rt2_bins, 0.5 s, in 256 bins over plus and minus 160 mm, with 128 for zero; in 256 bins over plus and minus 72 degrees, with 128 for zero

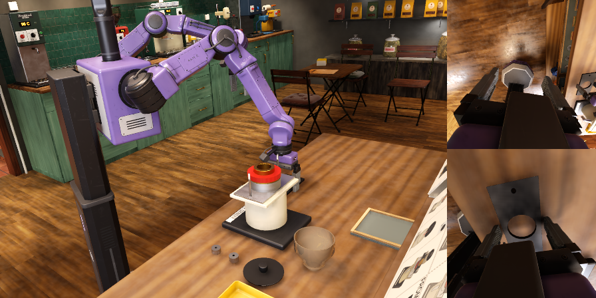R 454 -396 14, 0 0 -100, 34 -94 0, 91. L 586 36 254, 0 0 -100, 0 -100 0, 94. Base. Camera -286 -1295 633, 46 80 -38, 85 -52 -8

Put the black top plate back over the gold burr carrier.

0 128 128 139 128 128 128 67 128 128 128 128 128 128 0 128 128 128
